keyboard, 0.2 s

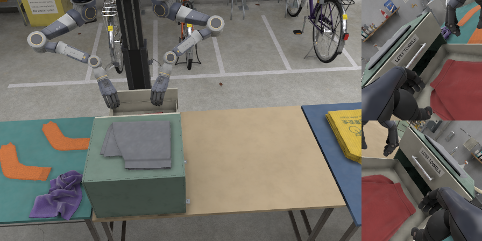R -384 1162 1297, 8 99 -13, 52 -15 -84, 42, tips 15 18 124, 21 75 125, 4 76 125, -13 76 122, -28 77 109. L -154 1161 1311, -6 99 -14, 41 15 90, 41, tips 15 -19 124, 21 -75 125, 4 -76 125, -12 -76 122, -28 -78 109. Base. Camera 2181, -2 71 70, 100 2 0

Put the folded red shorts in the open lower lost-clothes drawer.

R> a5 r13 w6 i1 j1 L> d6 r13 w6 i1
